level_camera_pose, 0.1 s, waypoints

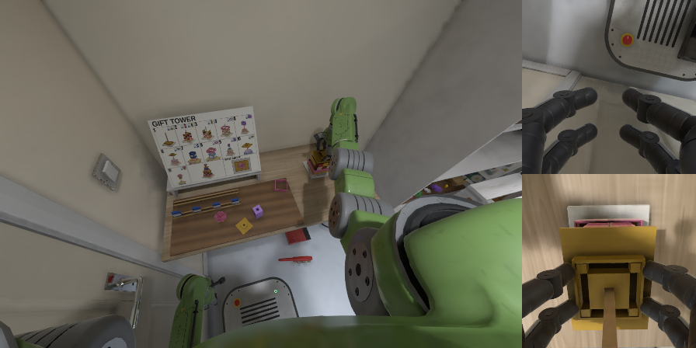R 323 644 610, 0 100 0, -24 0 97, 55, tips 18 -36 146, 18 36 147, -18 36 147, -18 -36 146. L -225 930 38, 0 100 0, 43 0 -90, 21, tips 18 18 146, 18 -18 147, -18 -18 147, -18 18 147. Base. Head -14 53. Camera 1620, 0 80 60, 100 0 0
R581661403500600500476500597055t500500500i500500500m500500500r500500500 L444732259500600500543500410021t500500500i500500500m500500500r500500500 B500500500 E500500

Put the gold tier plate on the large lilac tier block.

R581661402500600500475500597054t500499500 L443732259500600500543500410021t500501500 B499500500 E503500
